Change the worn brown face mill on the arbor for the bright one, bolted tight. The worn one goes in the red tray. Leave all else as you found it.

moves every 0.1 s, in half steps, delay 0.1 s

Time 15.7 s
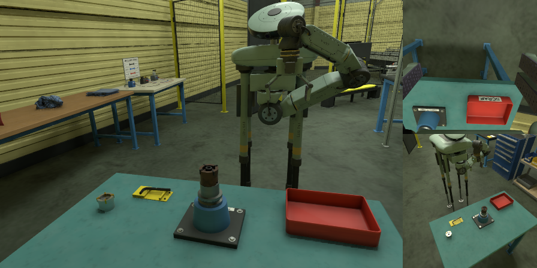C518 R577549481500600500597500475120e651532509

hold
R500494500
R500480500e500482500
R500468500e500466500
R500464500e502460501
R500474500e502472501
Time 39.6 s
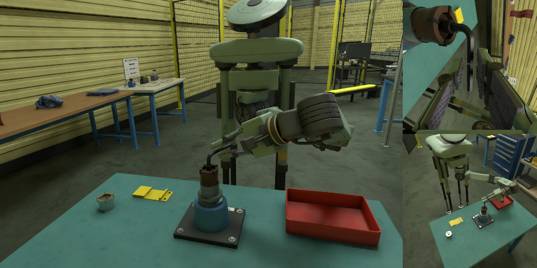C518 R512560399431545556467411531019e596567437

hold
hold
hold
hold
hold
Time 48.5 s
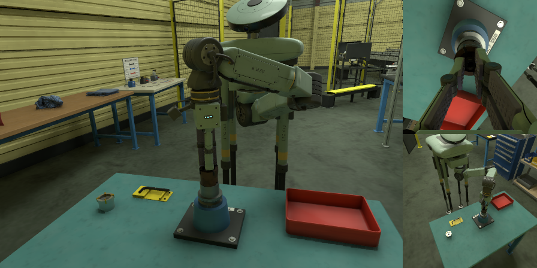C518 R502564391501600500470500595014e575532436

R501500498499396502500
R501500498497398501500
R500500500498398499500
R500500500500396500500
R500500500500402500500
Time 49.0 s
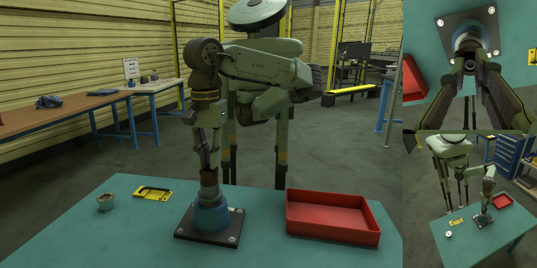C518 R502564391500600500405500533014e575527439

R500500500500414500500e500492504
R500496500500436500500e500508496
R500490500500464500500
R500478500500486500500
R500460500500496500500
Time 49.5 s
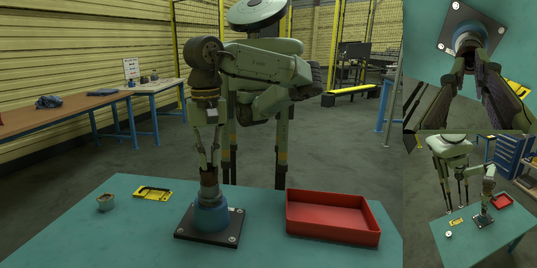C518 R502562391500600500401500484014e575526440

R487452506
R462456515
R433474523
R412494531
R397508536
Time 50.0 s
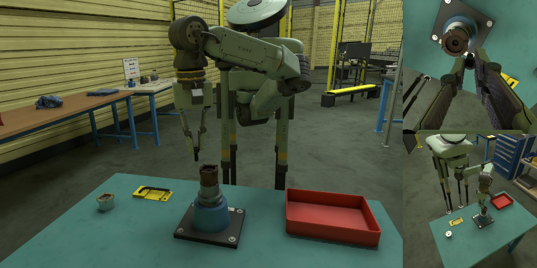C518 R490553396500600500401500484013e563521440

R397516536
R397520536
R397522536
R394524537
R395528535
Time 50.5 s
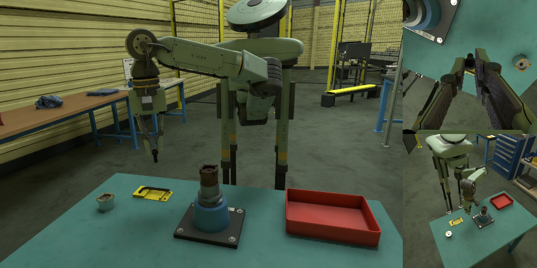C518 R462559405501600500401501484013e542523439

R397532536
R400534535
R402542536
R405550533
R415562530
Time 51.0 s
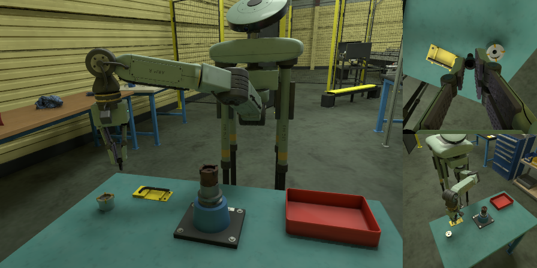C518 R436569414501600500401501484013e519530442

R426572524
R443576518
R468570511
R488550504
R498522499
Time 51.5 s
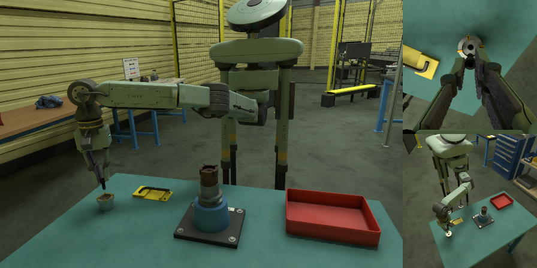C518 R423587418500600500401500484014e509538443

hold
hold
hold
R501514496
R503528493
R503534493
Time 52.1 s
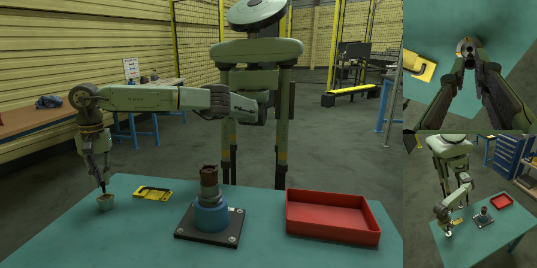C518 R424589418500600500401500484014e510540442

R501530498
R500526500
R500524500
R500514500
hold
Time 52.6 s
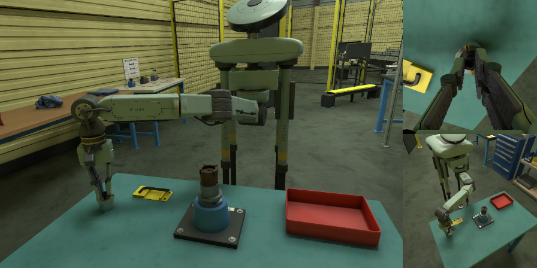C518 R424596417500600500401500484014e511543440

hold
hold
R500500500
R500500500500500500510
R500500500500500500509
hold
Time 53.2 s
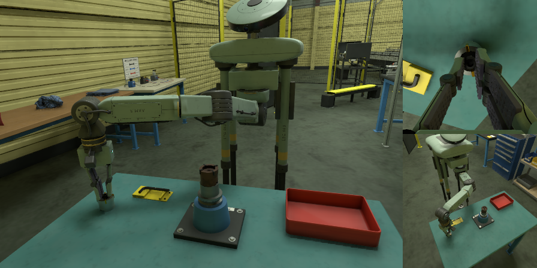C518 R424596417500600500401500484021e511543440

hold
R500492500
R500478500
R500474500
R500484500
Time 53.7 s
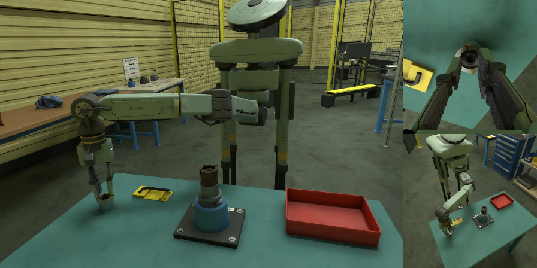C518 R424593417500600500401500484023e510541441

R500496500
hold
hold
R503474499500500500540
R505448498500500500540
R517422494500504500540
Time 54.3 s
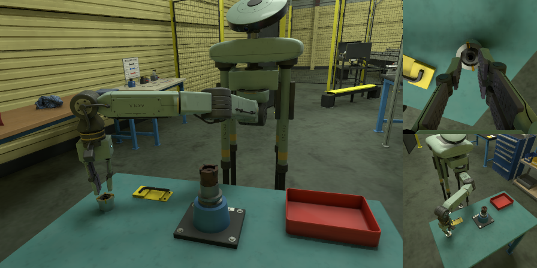C518 R424589417500600500401500484024e510539442

R532412489500506500539
R551414482500508500500
R567424477500510500500
R580438474501514498500
R587450470501516498500
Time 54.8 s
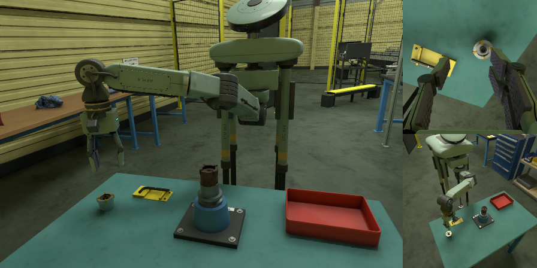C518 R436568413499600500400499491064e521529441

R594464469501516498500
R600474467500516500500
R600482467500516500500
R600488465501516498500
R600492465501518498500
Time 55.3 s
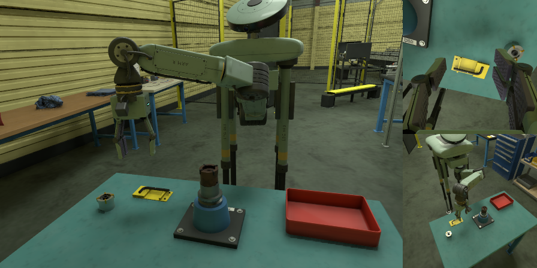C518 R461560405500600499400500506065e544524438

R600494467501518498500
R600496467501516498500
R600498465501516498500
R598502466503516499500
R595506467503516499500
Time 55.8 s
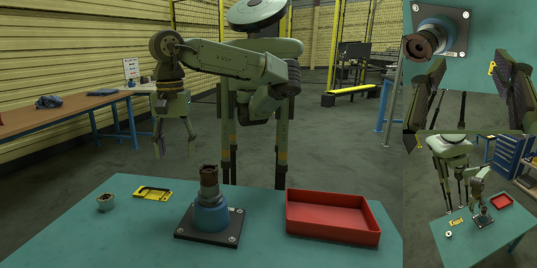C518 R488559397500600499402500521065e565525438

R575512474500514500500
R554518483500510500500
R527514491
hold
hold
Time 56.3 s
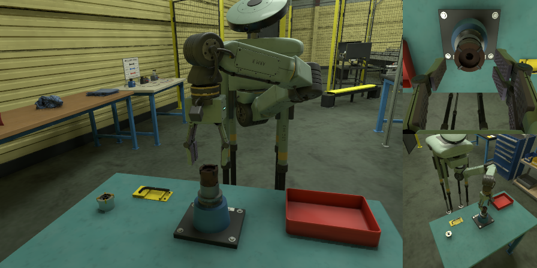C518 R503562392500600500405500530065e575527439

hold
R501518498499498497500e502512494
R501534498499496497500
R498540499500496500500
R500536500
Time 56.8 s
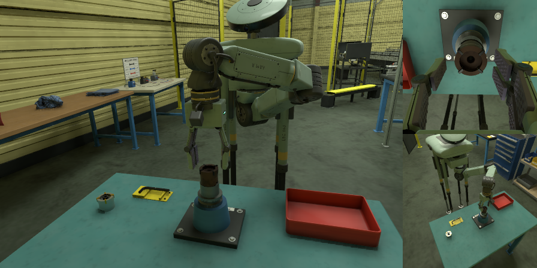C518 R502567391501600500404501528065e576530438

R500522500
hold
hold
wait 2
R500500500500500500460
R500500500500500500460
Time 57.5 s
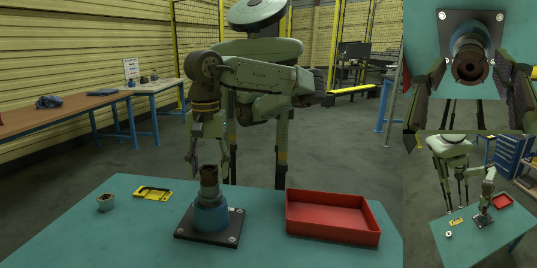C518 R502570391500600500404501528065e577532437

R500500500500500500460
R500500500500500500460
R500500500500500500460
R500500500500500500460
R500500500500500500490
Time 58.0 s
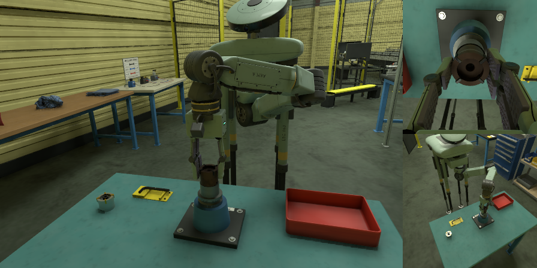C518 R502570391501600500404501528045e577531437

R500500500500500500490
R500498500500500500490
R500488500
R500476500
R502464501
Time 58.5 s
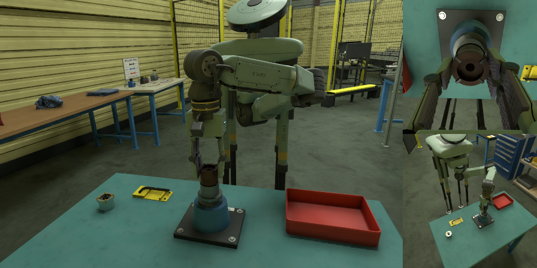C518 R502568391501600500404501528045e576531438

R506458500
R534462501
R566472501
R595490499
R606502499
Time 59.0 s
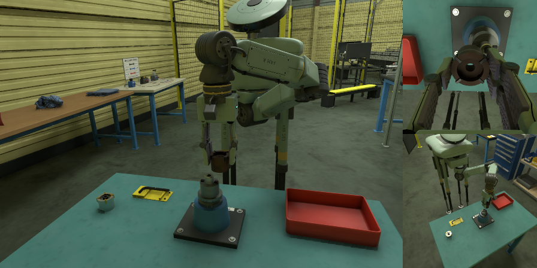C518 R514561392500600499404500528045e584528442

R612512500
R610514499
R612518500
R612520500
R610522499
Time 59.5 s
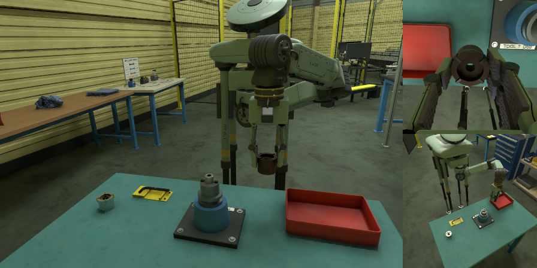C518 R544566392500600499404500528045e605532452

R608526500
R605536501
R600542499
R589554499e546526540
R578564499e539516542
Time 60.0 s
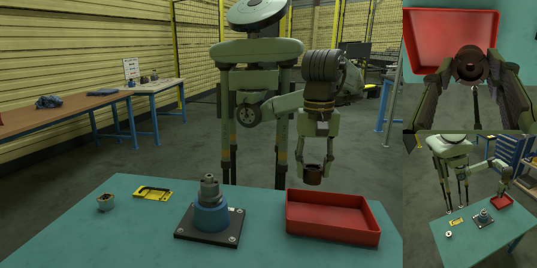C518 R570577392500600500404500528045e620540463

R554566500e529514531
R530558501e519520516
R509532499
R502510501
hold
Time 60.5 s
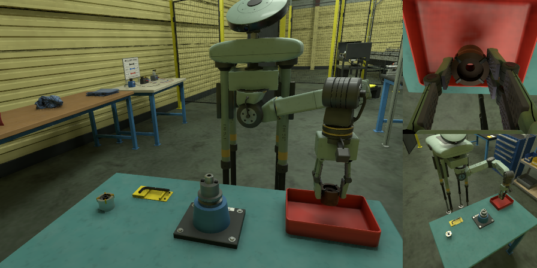C518 R578589392500600500404500528045e625543468

hold
hold
hold
R498520499
R498542499
R500554500502500501500
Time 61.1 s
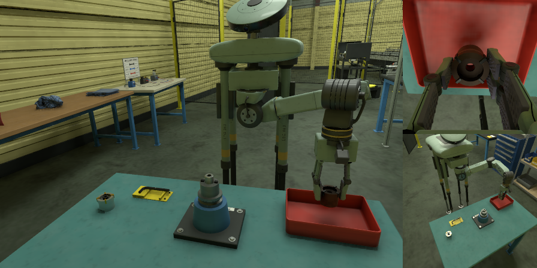C518 R578593392501600500404501528045e625545468

R500546500
R500536500
R500524500
R500512500
hold
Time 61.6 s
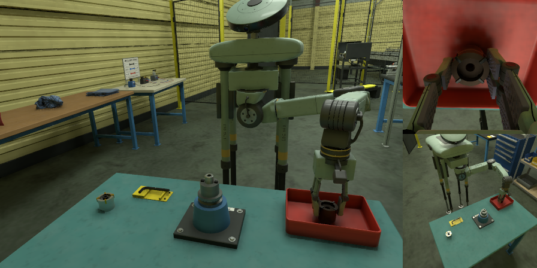C518 R578602392500600500404500528045e626550467

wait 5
R502498501
hold
hold
hold
R499500502500500500521
hold
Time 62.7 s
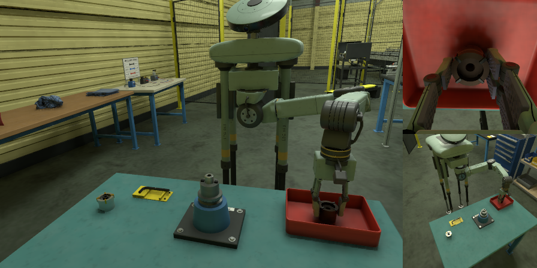C518 R578602392500600500404500528045e626550468

R500500500
hold
hold
hold
R500486500
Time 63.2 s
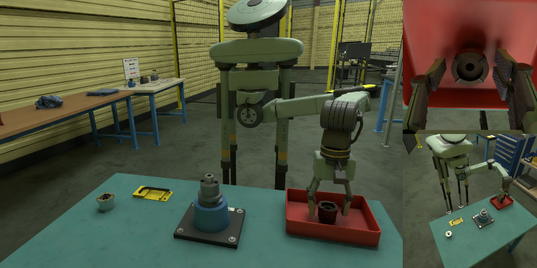C518 R578602392500600500404500528066e626550467

R500462500
R497438501
R493422501499498502500
R480414503500494500500
R458410507500488500500
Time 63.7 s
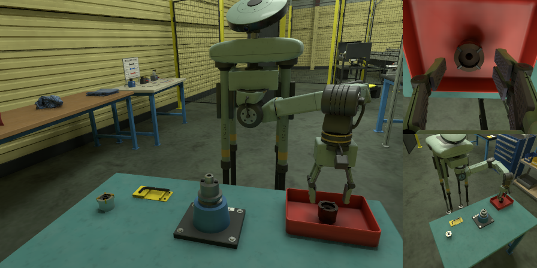C518 R577588392500600500404500527066e624542467

R433414512500482500500
R414426515500478500500
R401442516500474500500
R397458519500472500500
R393468520502472501500
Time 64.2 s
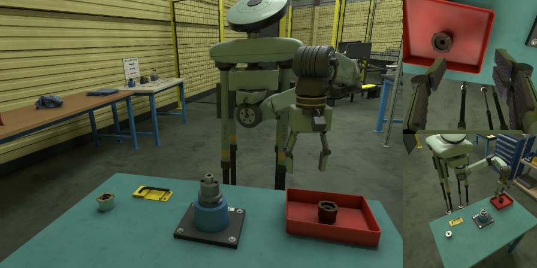C518 R557569395500600500400500508066e613529461

R389474520502470501500e444482458
R389480518500470500500e444498452
R389486520500470500500e440492456
R389490520500470500500e434494456
R389492520499470502500e430502455
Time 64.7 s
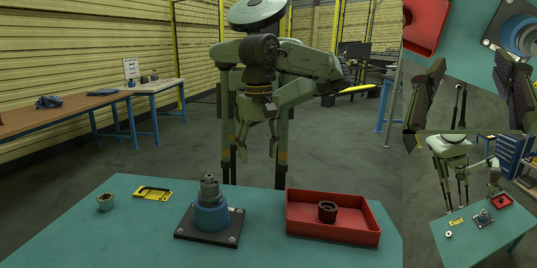C518 R528563400501600500402501481066e596525450

R387496519499470502500
R384498520499470502500e419500461
R386500521500470500500e416508462
R387502519499470502500e413502469
R387506519499468502500
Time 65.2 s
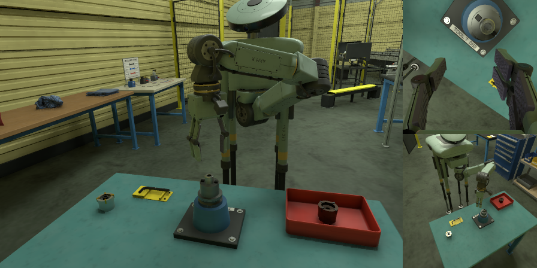C518 R498562405501600500411501455066e574525440

R386506521499468502500e407504480
R389508520499470502500e403518478
R387512519500470500500e398516485
R387516519500470500500
R389520520499470502500
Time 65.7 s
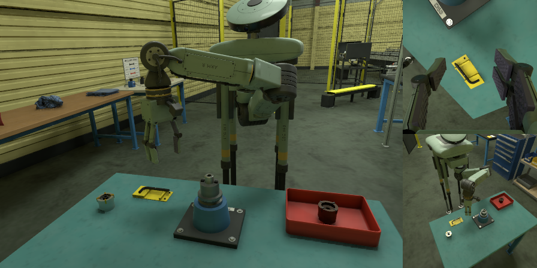C518 R468565410501600501427501432066e548527436

R389526520499470502500
R389532518499470502500
R396538517497472501500
R398548517497472501500
R408564515499476502500
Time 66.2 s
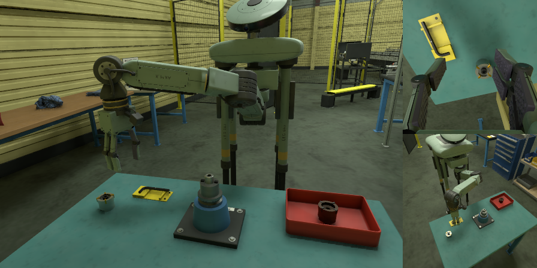C518 R439573415501600501448501415066e521532440

R422580512499480502500
R446586506497484501500
R471576503
R489552500499498502500
R496526499
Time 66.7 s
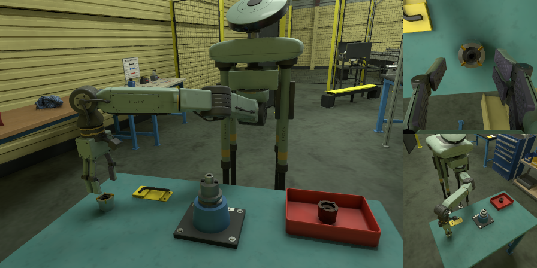C518 R424592418501600500460501408066e510541441

hold
R501500498499500502500
hold
hold
R500518500500502500500
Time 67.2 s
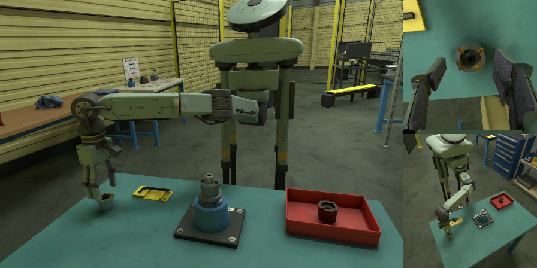C518 R424594417500600500460500408066e511542441

R500538500500504500500
R500546500
R500538500
R500522500
hold
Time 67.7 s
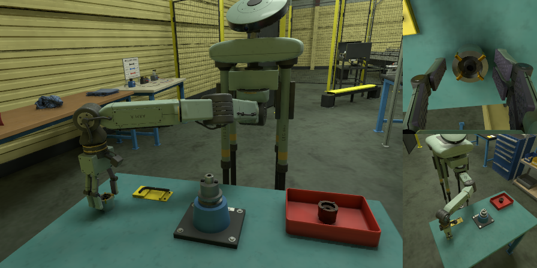C518 R424602417500600500459500409066e511545439

hold
hold
R500500500500500500460
R500500500500500500460
R500500500500500500460
R500500500500500500460
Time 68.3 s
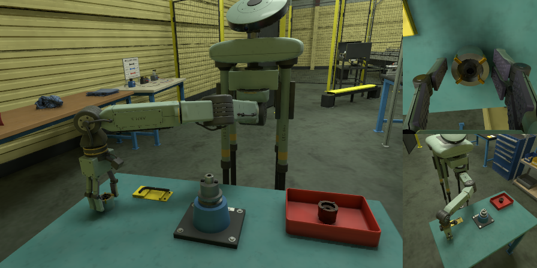C518 R424603417500600500459500409056e511545439

R500500500500500500460
R500500500500500500460
R500500500500500500490
R500500500500500500490
R500488500500500500490
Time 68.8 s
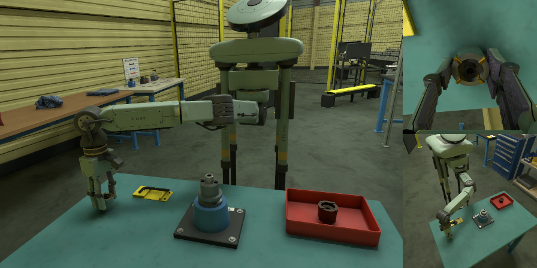C518 R424603417500600500459500409045e511545439

R500466500
R507436499500504500500
R519412497500510500500
R535402488500518500500
R551406482500526500500
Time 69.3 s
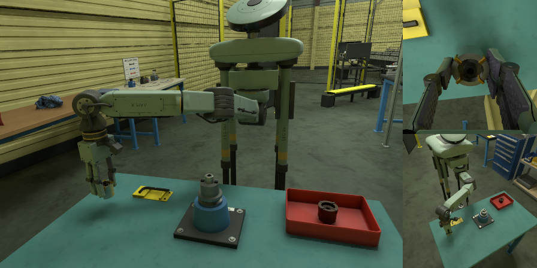C518 R427586416500600500452500412045e514538440

R568418476500534500500
R580430474500542500500
R587442470500546500500
R594454469501550498500
R600464467501552498500
